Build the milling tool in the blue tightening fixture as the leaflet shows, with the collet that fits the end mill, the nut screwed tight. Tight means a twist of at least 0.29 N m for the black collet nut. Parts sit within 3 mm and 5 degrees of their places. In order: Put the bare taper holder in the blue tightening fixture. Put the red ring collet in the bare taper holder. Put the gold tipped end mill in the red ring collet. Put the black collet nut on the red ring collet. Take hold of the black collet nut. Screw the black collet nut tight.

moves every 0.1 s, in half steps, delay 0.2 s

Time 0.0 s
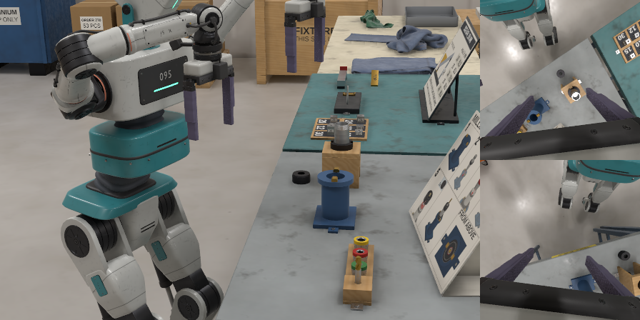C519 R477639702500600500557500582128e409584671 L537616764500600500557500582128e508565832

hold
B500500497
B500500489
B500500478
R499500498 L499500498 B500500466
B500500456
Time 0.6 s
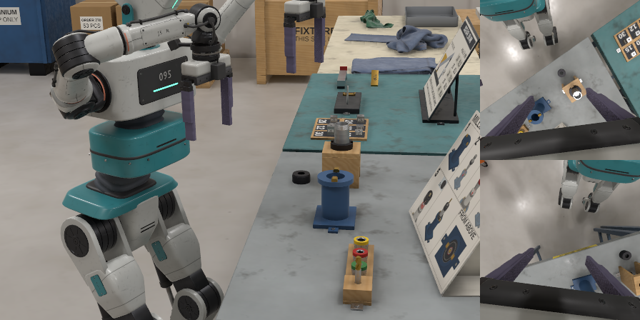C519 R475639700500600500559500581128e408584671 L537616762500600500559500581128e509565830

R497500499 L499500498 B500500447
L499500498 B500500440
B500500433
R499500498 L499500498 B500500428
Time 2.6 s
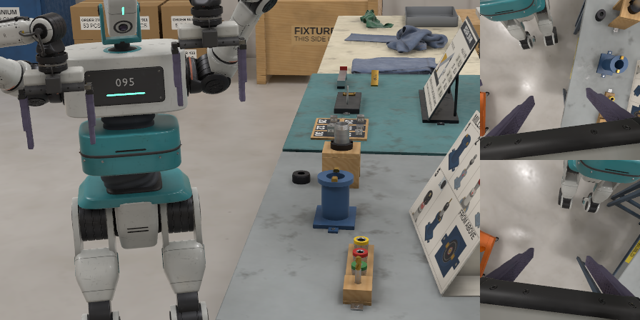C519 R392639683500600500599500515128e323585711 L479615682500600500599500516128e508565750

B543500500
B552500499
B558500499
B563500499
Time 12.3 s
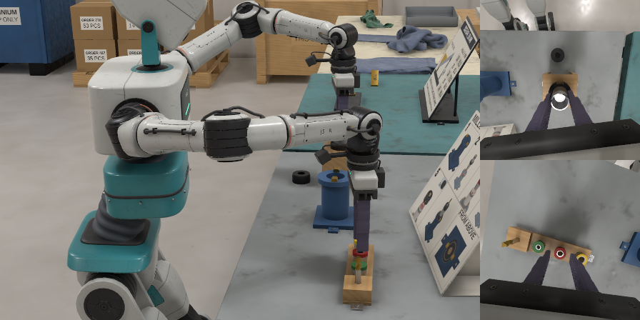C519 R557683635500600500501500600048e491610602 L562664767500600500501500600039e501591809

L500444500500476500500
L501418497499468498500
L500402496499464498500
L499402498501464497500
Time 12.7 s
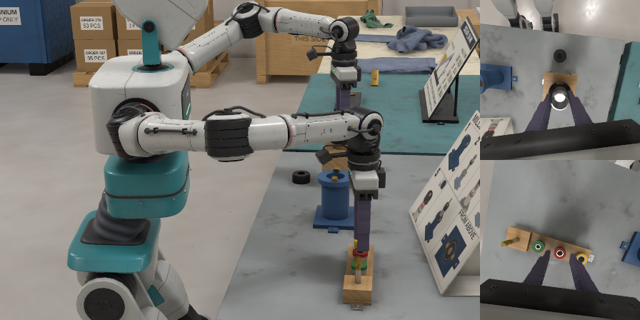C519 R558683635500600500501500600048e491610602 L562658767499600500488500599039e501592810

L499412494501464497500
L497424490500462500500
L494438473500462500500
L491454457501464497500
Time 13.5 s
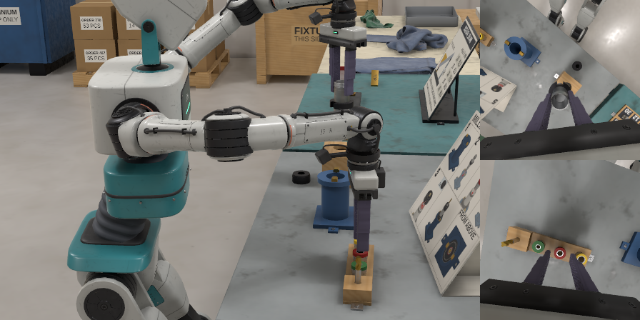C519 R557683635500600500501500600048e491610602 L560632756500600500437500577039e499580798

Re499494503 L483490422500462500500e502490448
L483490422500462500500e502492443
L485490421500464500500e499494438
L485492421499464498500e498494439
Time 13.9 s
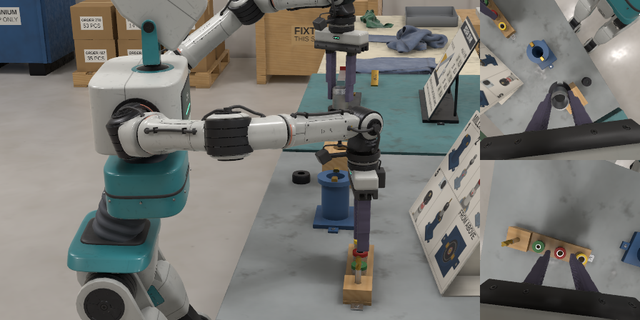C519 R558683635500600500501500600048e491609602 L557632738500600500418500557039e500578787

L483490422501464497500
L481490423500462500500
L483490422500462500500
L485492421499464498500
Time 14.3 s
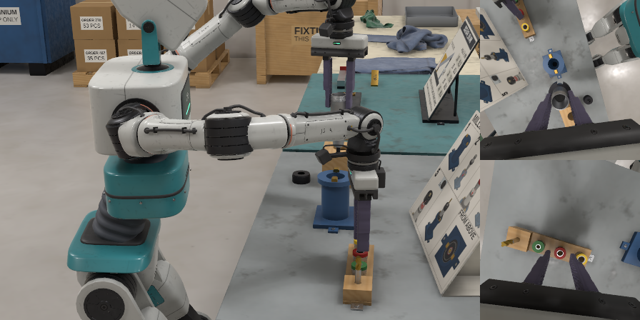C519 R558683635500600500501500600048e491609602 L554632721500600500405500531039e500577773

L486492432499468498500
L487492450500476500500
L493492472500486500500
L498492488499494498500
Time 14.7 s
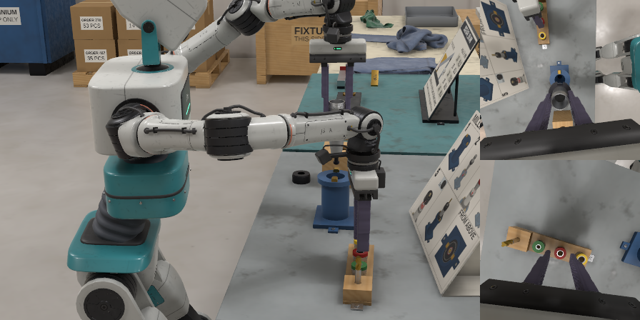C519 R557683635500600500501500600048e491609602 L552631705500600500400500506039e499579758

hold
L498492504500500500500
hold
R498508501 L498500501
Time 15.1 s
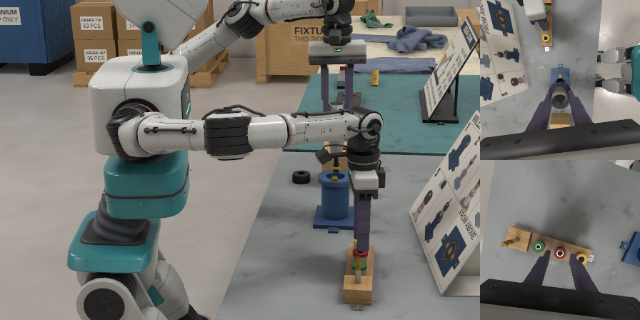C519 R558683635500600500501500600048e491609602 L551632702500600500400500501039e499581754

R497520499 L497512502
R497528499 L497534502
R497528502 L497554502e507500521
R498518501 L497568502e511506519
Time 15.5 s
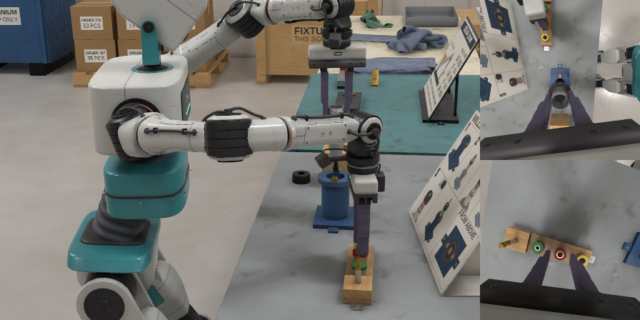C519 R557686635500600500501500600048e491610602 L551635703500600500400500502039e499581755

L497570502e513514515
L498560501e512516509
L498546501e509512504
L498530501e506508503
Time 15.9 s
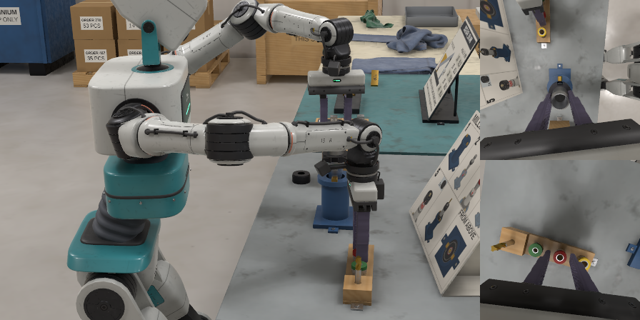C519 R557690635500600500501500600048e491612601 L551651703500600500400500502039e502582760

L498516501e505506501
L498508501e503502501
L497508499e502502499
L497504499e502502499
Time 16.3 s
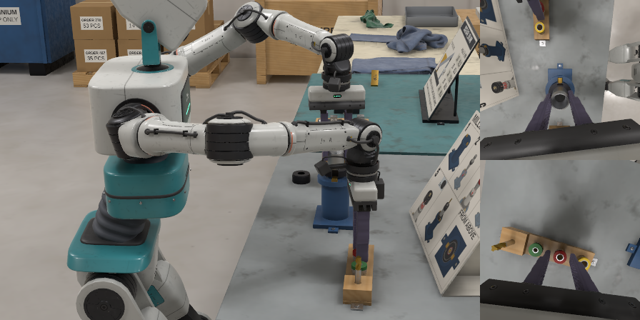C519 R557689635500600500501500600048e491612601 L551659703500600500400500502039e504585761

L498496501e499498498
hold
hold
R498500501500500500460 L498504501500500500516
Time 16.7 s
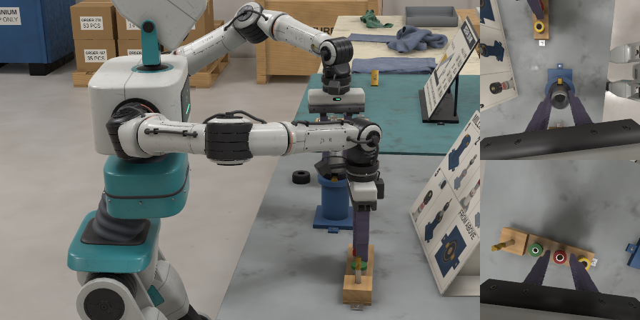C519 R557690635500600500501500600048e491612601 L551660703500600500400500502039e504585761

R498500501500500500460
R500500500500500500460
R502500499500500500460
hold
R500500500
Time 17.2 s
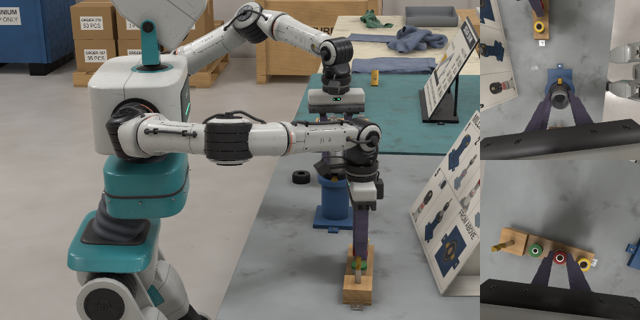C519 R557690635500600500501500600031e491612601 L551661703500600500400500502051e504585761

R500496500 L500496500500498500500
R500480500 L500480500500492500500
R501458502 L498462501500484500500
R500434507 L496440505500476500500
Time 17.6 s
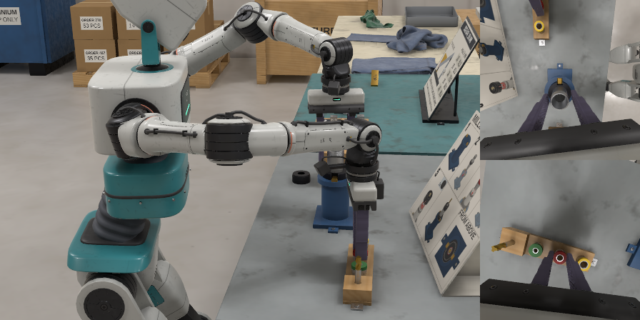C519 R557689635500600500501500600031e491612601 L551660703500600500400500500055e504585761

R499418519e499464510 L496428514500468500500
R495416544e507458521 L495434528500464500500
R494424570e516460532 L492448542501462502500
R493430585e523464540 L486464556501462502500
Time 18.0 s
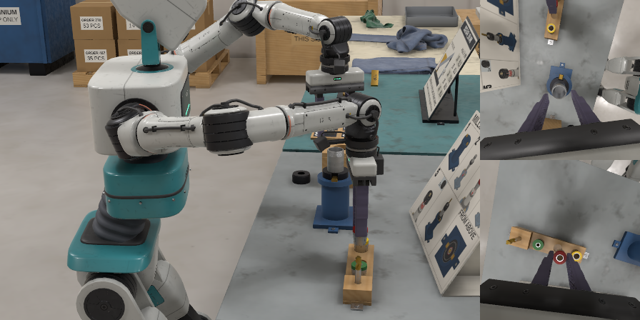C519 R557674638500600500501500600031e490607602 L550647705500600499402500480055e501581761

R493434589e523466544 L484478569500462500521
R493436592e524466551 L482490582500464500500
R494436591e523464556 L480498590501464502500
R494434591e522464559 L477502594501462502500e474478584
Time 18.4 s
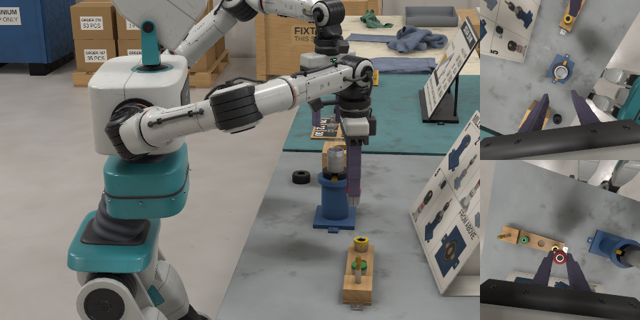C519 R555659657500600500501500600031e494598611 L547640718500600499412500453055e496573771

R493436592e521466564 L477504594500462500500e474488588
R493446596e519470570 L478504595500464500500e478500591
R493456601e519474574 L478502595501464502500e480512590
R492472603e519482577 L479502593503464501500e479518588
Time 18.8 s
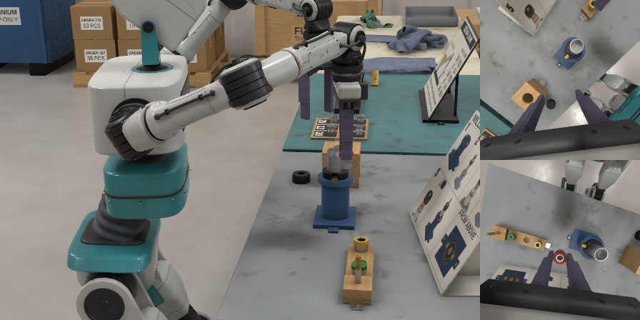C519 R553646677500600500501500600031e499591624 L542641738501600499429500430076e490568790

R494486598e517490573 L477504594503464501500e473520582
R496498574e511496556 L477504594501462502500e470526581
R497502548 L479502593501462502500e471536583
R499500522 L479502593501464502500e468538576
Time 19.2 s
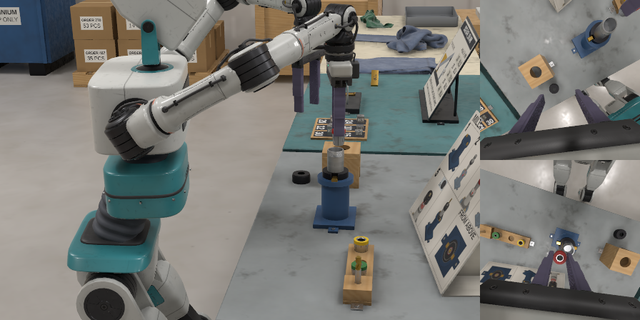C519 R551640698500600499501501600031e503587641 L537641759500600500451500413076e484571810

L481504587501466502500e462530563
L483502567503474501500e471528546
L488500544503482501500e487526533
L496500521
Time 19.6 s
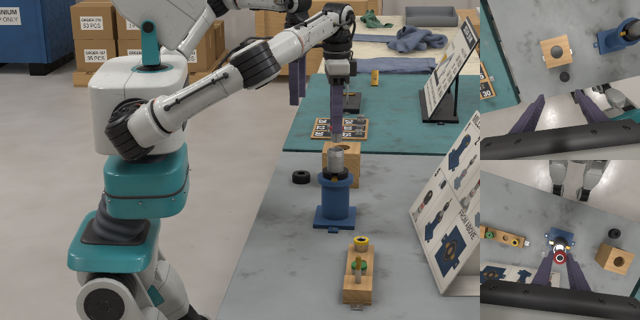C519 R551641703500600500501500600031e504586646 L532642778500600499476499403076e477579827

hold
hold
L499500498500500500500
hold
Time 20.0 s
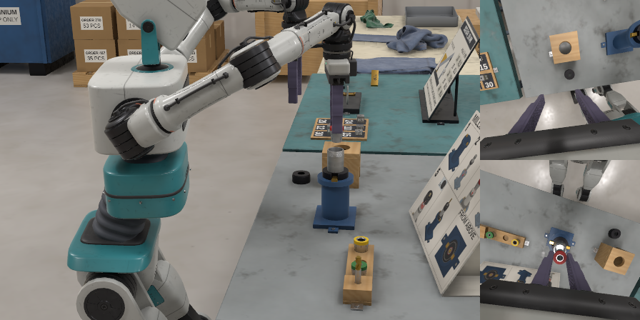C519 R551641702500600500501500600031e504586646 L531642782500600500481500402076e475582831

R500502500
R497512499 L500500500
R497522499
R497532499
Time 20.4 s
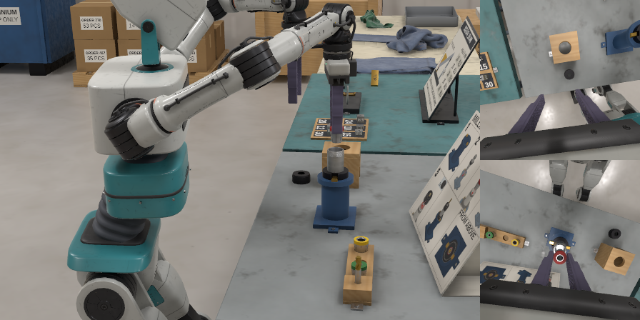C519 R551641702500600500501500600031e504586646 L531642782500600500481500402076e475582831

R497538499
R499536498
R500528500
R500520500
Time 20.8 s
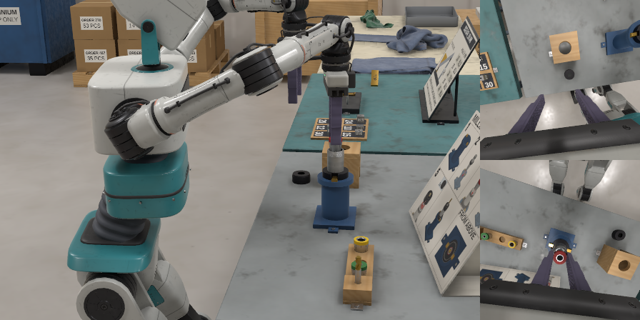C519 R550649702500600500501500600031e505589643 L531642782500600500481500402076e475582831

R500512500
R500506500
hold
hold
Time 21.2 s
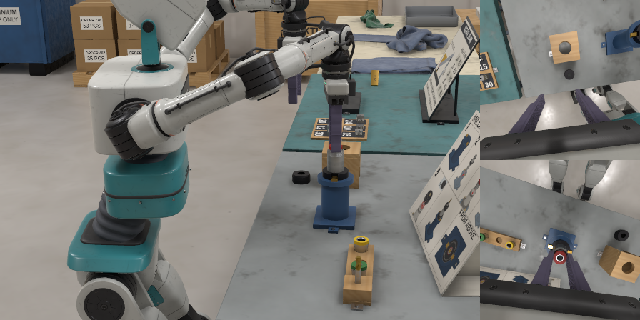C519 R551652702500600500501500600031e506591642 L531642782500600500481500402076e475582831

R500504500500500500516
hold
hold
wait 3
R500496500 L500502500
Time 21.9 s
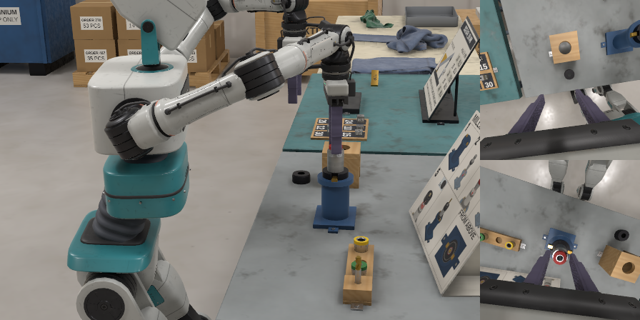C519 R551653702500600500501500600047e506591642 L531642782500600500481500402076e475582831

R499484498 L502514496500498500500
R499470489 L503530489500494500500
R500464461e484482477 L503552482500488500500
R502468432e479484455 L504572475500482500500
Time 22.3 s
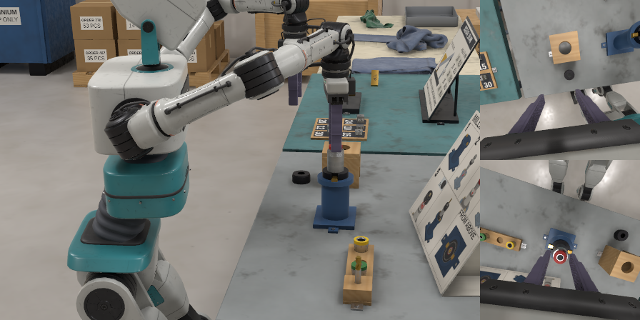C519 R550651702500600500501500600047e506591642 L531644782500600500483500402076e475583831

R499490410e478498434 L505584469500480500500e531524494
R499512402501500502487e478510425 L507588468500480500500e536532495
R501522398 L507590468499480498500e535528489
R502522400 L506590471499480498500
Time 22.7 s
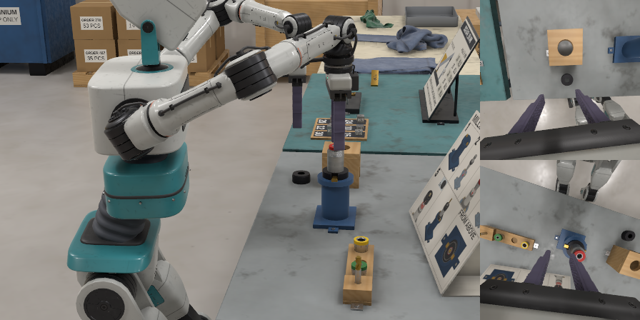C519 R551646686500600500501500600047e502589633 L533660776499600500496500400076e480586830

R500522399 L505586476499480498500e535534489
R500522399 L503580482499482498500e531540494
R501522401 L501558490500488500500e520530498
R500522399 L501534497500492500500e511516499
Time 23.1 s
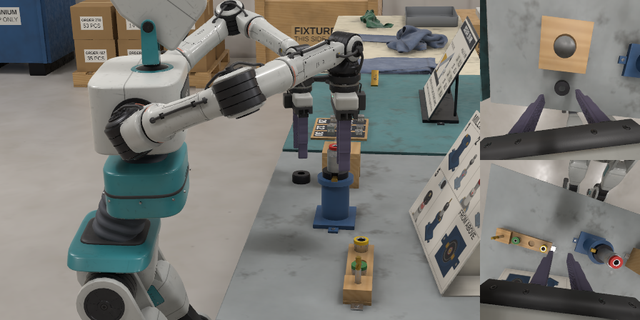C519 R551651664500600501501499600034e496593616 L534680770500600500511500401076e488592827

R500522399 L502514499
R500522399
R500522399 L500500500
R501522398e470518468
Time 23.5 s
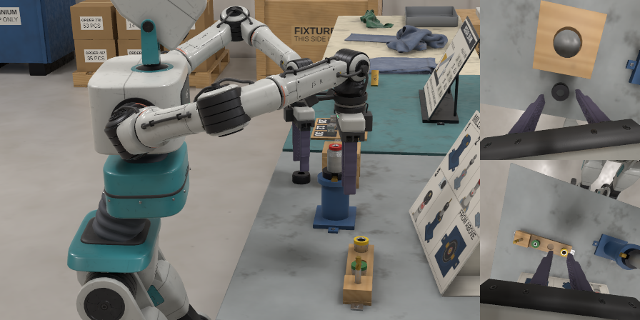C519 R552656642500600501501499600034e489598604 L534687769500600500516500401076e491597826

R501522398e471514473
R502524402
R499536410
R500546424
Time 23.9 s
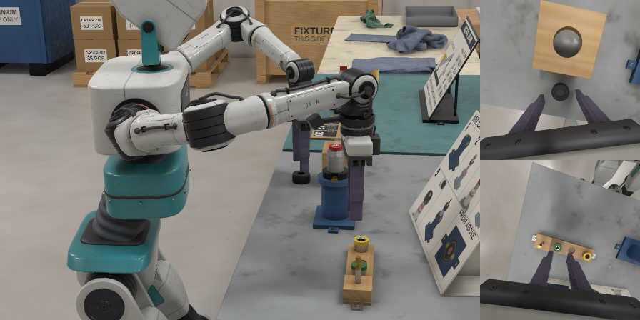C519 R552661619500600501501499600034e482602597 L534687769500600500516500401076e491597826

R501544453
R501534481
hold
R500504500
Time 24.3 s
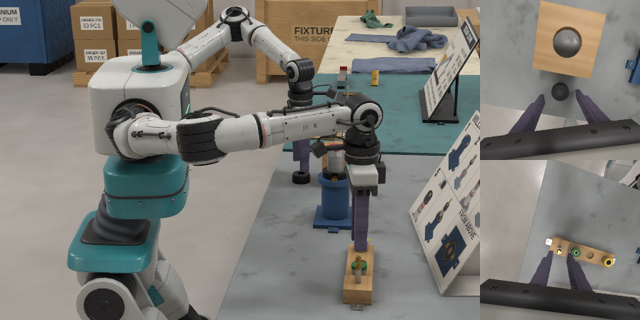C519 R552670606499600501501499600034e479608593 L534687769500600500516500401076e491597826

hold
hold
R500514500
R498532501
R498550501e498510497
